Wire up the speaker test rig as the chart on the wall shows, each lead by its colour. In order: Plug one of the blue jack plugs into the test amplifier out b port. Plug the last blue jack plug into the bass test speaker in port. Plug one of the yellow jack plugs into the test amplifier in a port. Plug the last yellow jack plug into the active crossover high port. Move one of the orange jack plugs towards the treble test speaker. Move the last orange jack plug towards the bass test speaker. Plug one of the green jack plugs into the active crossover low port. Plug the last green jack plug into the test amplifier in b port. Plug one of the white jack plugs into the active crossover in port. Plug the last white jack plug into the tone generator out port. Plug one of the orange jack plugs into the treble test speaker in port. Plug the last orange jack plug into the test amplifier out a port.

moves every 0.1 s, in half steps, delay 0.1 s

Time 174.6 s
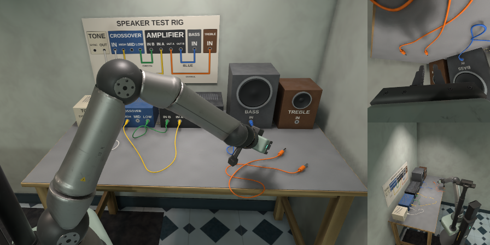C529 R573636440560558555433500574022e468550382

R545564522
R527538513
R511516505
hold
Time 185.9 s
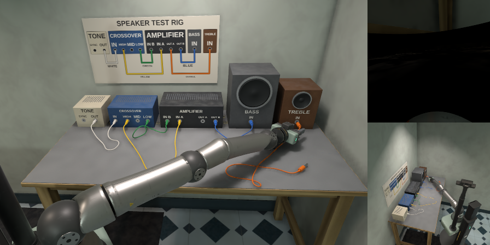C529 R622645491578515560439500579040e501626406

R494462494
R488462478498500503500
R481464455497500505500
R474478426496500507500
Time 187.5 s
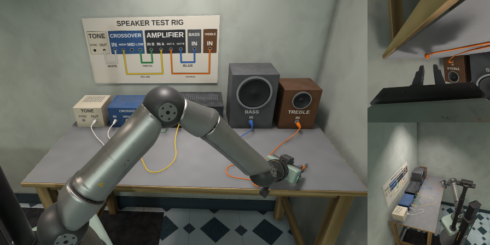C529 R594646424571538559436500577023e486563382

R499504494
hold
hold
R506504506
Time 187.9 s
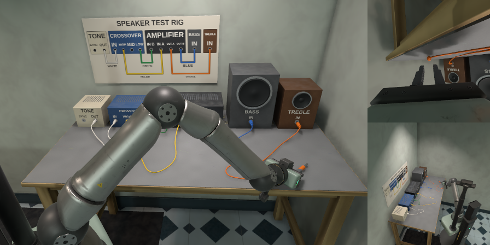C529 R594647423571538559436500577023e486563382

R512508510
R523514520
R530520527e520532520
R536522530
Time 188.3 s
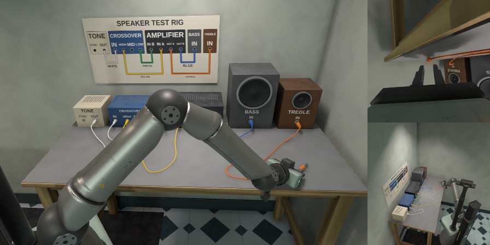C529 R597649426571538559436500577023e489568384

R534520529
R525514521
R515508514
R507502507
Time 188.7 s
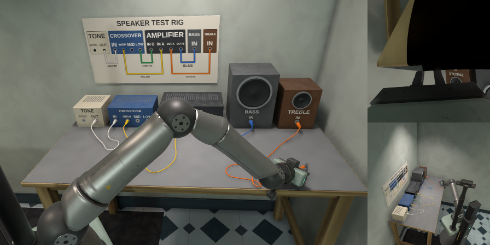C529 R604653431571539559436500577023e493574386

R502502501500500500477
hold
hold
hold
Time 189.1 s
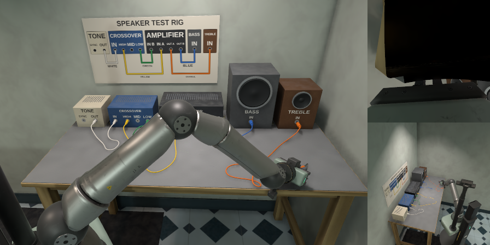C529 R604653432571539559436500577014e493574386

R500498500
R500492500
R502484501
R501470506
R500458514
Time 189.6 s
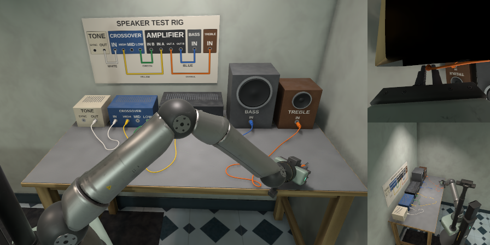C529 R604651432571538559436500577014e492572386

R502452534
R506460558500498500500
R508476584500494500500
R510486604501494498500
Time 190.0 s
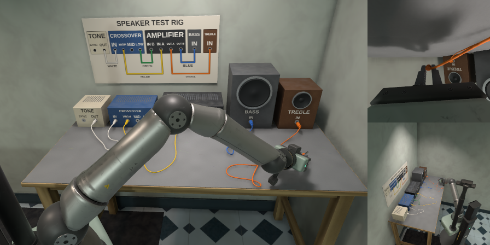C529 R605642441570539560435500576014e490572388

R510494615502494497500
R508498617502492497500
R512502600501492498500
R513506584503492499500
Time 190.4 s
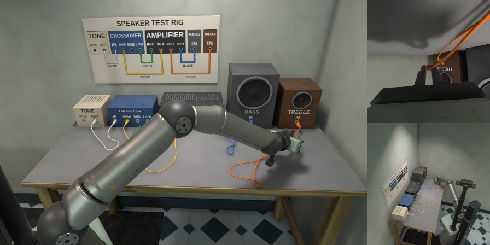C529 R608641469567537565430500571014e494582395

R516512565504494498500
R520518551502494497500e518562523
R521520537501494498500
R520520525
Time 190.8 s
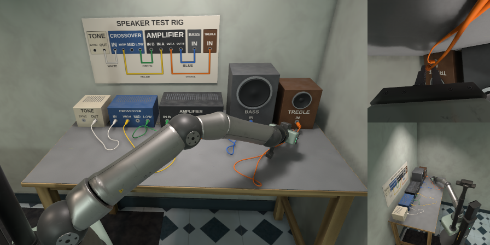C529 R611643480564535568427500568014e498595400

R515516514
R508510510
R505504503
hold
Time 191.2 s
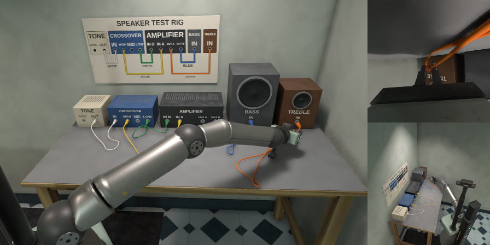C529 R613647483564535569427500568014e500601401

hold
R500498500
hold
R502498501
R508496505
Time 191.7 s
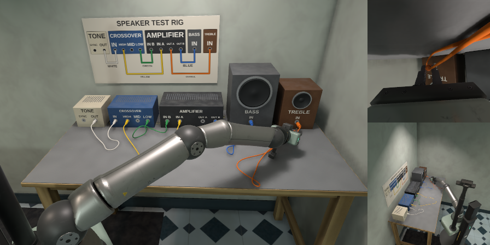C529 R614646483564535569427500568014e500601401

R514496511
R515496514
R510498514
R507500512500500500500
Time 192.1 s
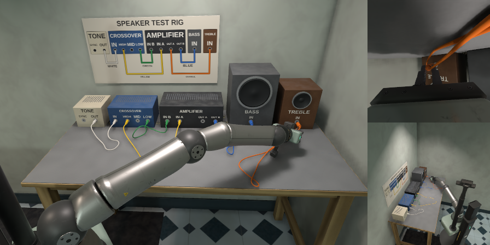C529 R616646485563535569427500568014e500609403

R504500509
R501500510
R498500515
R496500517
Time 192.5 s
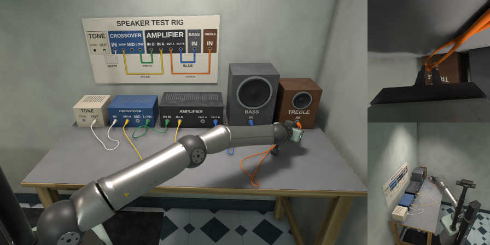C529 R617645486564536568427500568014e500612404

R496500521
R497500524
R497502527
R498502529
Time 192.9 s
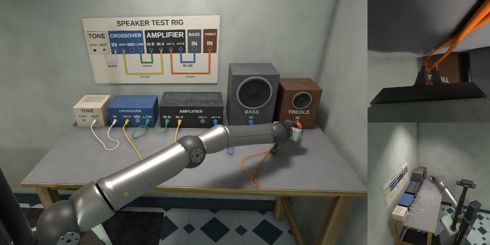C529 R617645486565537567428501569014e500613405

R497502534
R496502533503500499500
R493498533504504498500
R491496532504502498500
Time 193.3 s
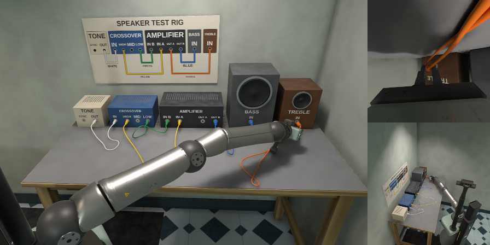C529 R618646488567537565430501572014e500617407

R492496528
R496500507
R501502479
R493498474
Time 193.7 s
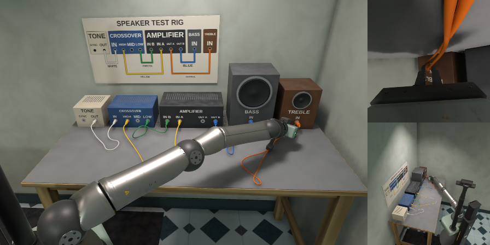C529 R617645491567535566430500571014e499614407

R484502480
R486500489
hold
hold
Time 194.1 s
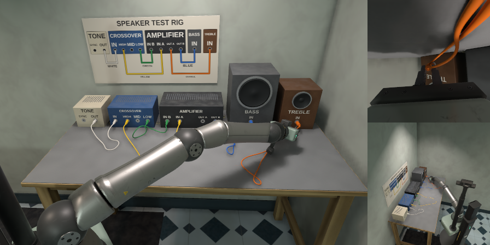C529 R614645487567535566430500571014e498605405

hold
R513502499500494500500
R521508501499490502500
R518512505498494503500
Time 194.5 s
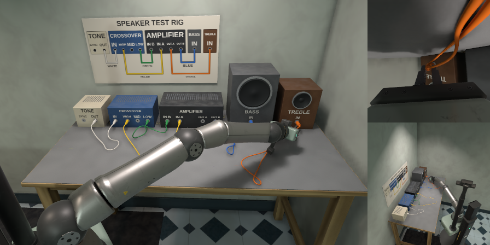C529 R616646487565536567428500569014e500612404

R509504513499502502500
R503502514498508499500
R500500514500512500500
R497498512500510500500
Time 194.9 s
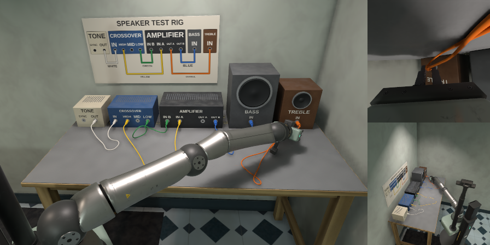C529 R618647489566538565429500571014e501621406

R497498512501508498500
R495498516501508498500
R494498520501510498500
R495500523503508495500
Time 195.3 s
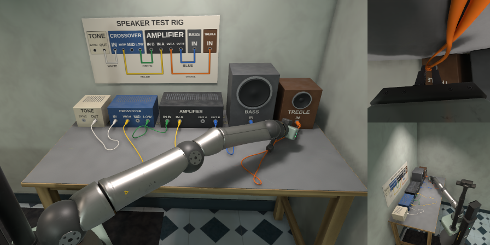C529 R617647491572538558437500578014e498620410

R498500522506502494500
R498500518505498496500
R499498513
R499496502501498498500
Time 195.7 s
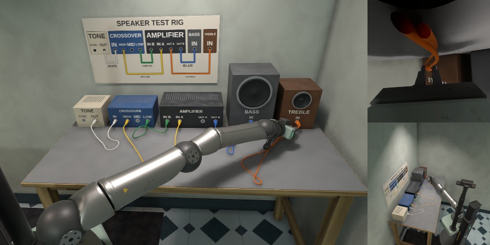C529 R617647492574535557439500580014e497621411

R496496491500496500500
R491496480
R486502477
R484500492
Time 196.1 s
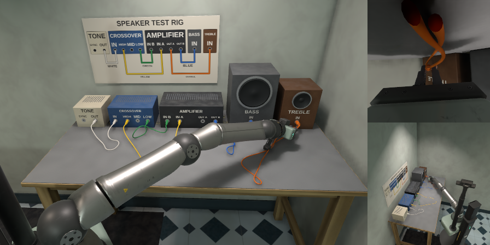C529 R616647489574535558438500579014e497608408

R491500499
R497502501499500502500
hold
hold
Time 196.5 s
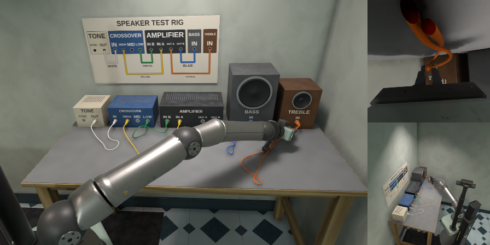C529 R615647488573536558438500578014e497606408

hold
R497494493
R491486492
R484480492e502458478
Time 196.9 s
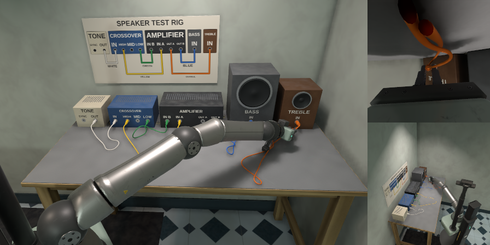C529 R614646488574536558438500579014e497603405

R479484496500498500500e495458485
R478486493e481458504
R478486493e470460517
R479482492e469464518
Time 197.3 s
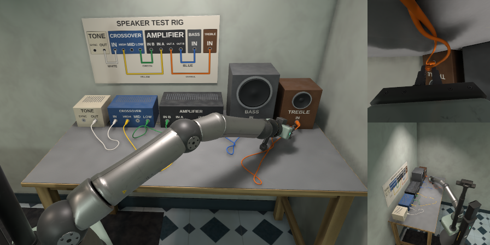C529 R610643486573535559437500578014e494594406

R460474491499496502500
R428462494499490502500
R398460499496484502500
R382474506495476504500
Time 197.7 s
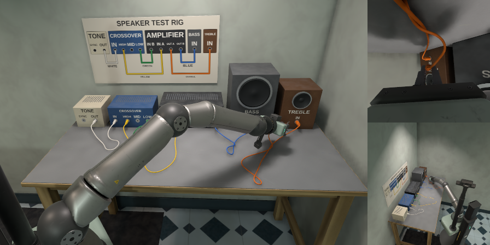C529 R598636485570536562434500575014e482578408

R372488511494470506500
R367498512494466506500
R364502513494464506500
R362504512494464506500
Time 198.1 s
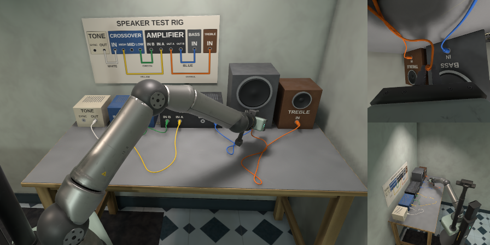C529 R570633486554540574419500558014e470562402

R361504513492462505500e456454476
R362504512492462505500
R368508510492464505500
R370512510493464503500
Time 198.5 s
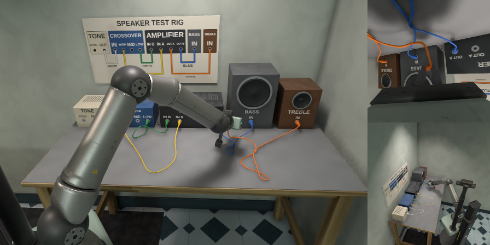C529 R537634488529546584405500532014e461553397

R388520509493466503500
R412528508493468503500
R441538515494476501500
R467542522497484501500
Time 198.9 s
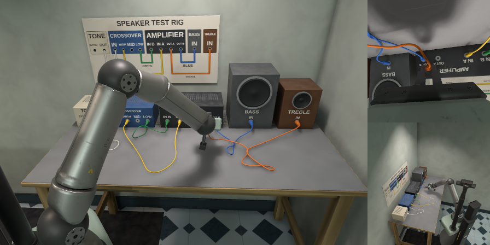C529 R519638489511549586401500512014e459551396

R486536529499490502500
R497526534
R500514531
R500504522
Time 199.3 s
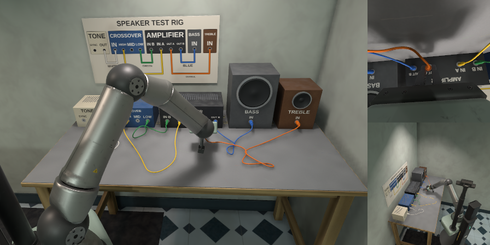C529 R516645496505550586400499506014e462556401

R502500511
hold
R500500500
hold
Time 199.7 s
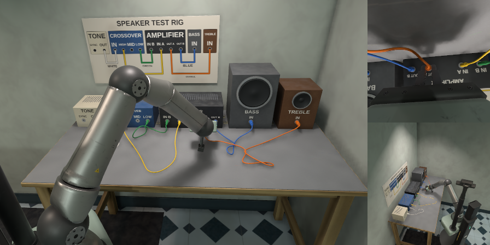C529 R516645498505550586400500506014e462557402

hold
R500500504
R501502513
R501502517
R500500514
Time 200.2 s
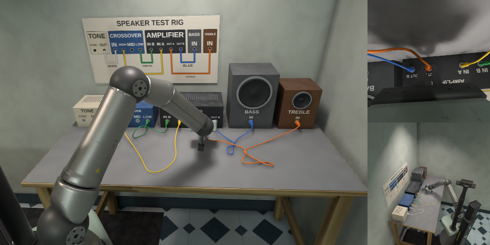C529 R516645500505550586400499506014e462558403

R500500514
R501500517
R500500522
R503498525
